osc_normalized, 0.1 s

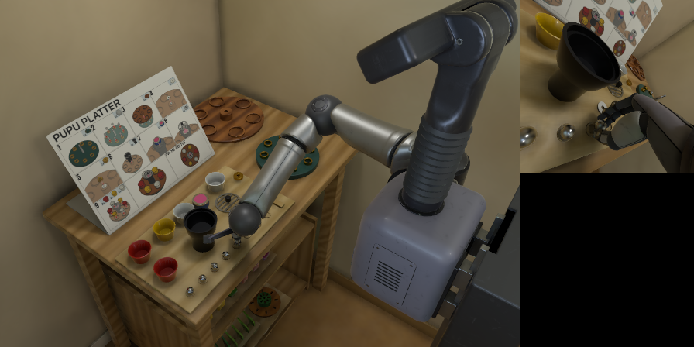R 454 -22 38, 0 0 -100, 71 -70 0, 12, tips 13 26 104, 20 51 106, 5 50 105, -8 34 50. Base. Camera -53 555 975, 44 -59 -68, -80 -60 0

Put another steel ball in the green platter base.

[0.052, -0.110, 0.043, 0.000, 0.000, 0.000, 1.00, 0.000, 0.000, 0.000, 0.000, 0.000, 0.000, 0.000, 0.000, 0.000, 0.000, 0.000, 0.000, 0.000, 0.000, 0.000]
